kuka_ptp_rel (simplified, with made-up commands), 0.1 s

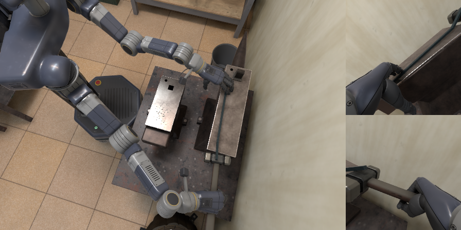R joints 50 73 12 29 41 -66 -42, 625 -644 812, 45 20 -87, 88 -28 39, 0, tips 11 44 117, 22 26 113, 6 41 78, -10 38 71, -24 37 65. L joints -36 70 -1 41 -9 -52 11, 681 -217 822, 34 -17 -93, -82 43 -38, 96, tips 15 12 123, 20 -100 126, 4 -106 125, -13 -107 122, -28 -103 103. Torso joints 354. Camera 447 -604 1646, 3 32 -95, 100 -8 0

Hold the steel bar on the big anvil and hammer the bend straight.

; hold
